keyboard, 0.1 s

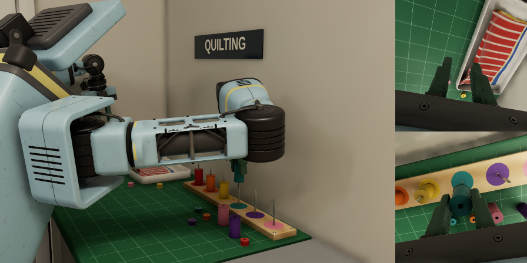R 114 295 1109, 12 99 6, 48 0 -88, 28. L -331 222 1473, 14 98 10, 83 -17 53, 28. Base. Camera 418, 0 17 99, 100 0 0

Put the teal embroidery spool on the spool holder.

R> f3 x3
